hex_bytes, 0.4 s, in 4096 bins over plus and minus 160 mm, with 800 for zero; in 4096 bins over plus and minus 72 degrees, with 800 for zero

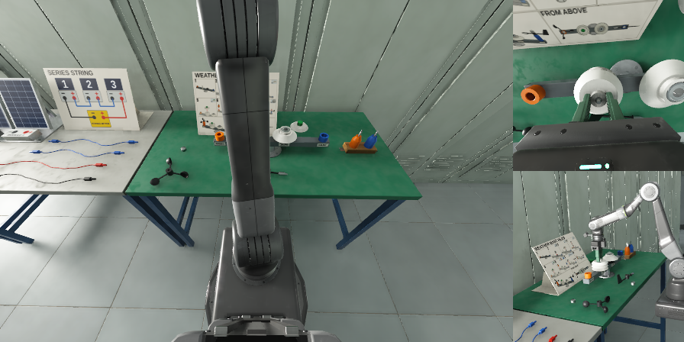R -16 453 632, 0 100 0, 100 0 -1, 29. Base. Head 0 50. Camera 588, 0 77 64, 100 0 0

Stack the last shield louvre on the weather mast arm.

8007FF7FC8008008007EC800800800800800
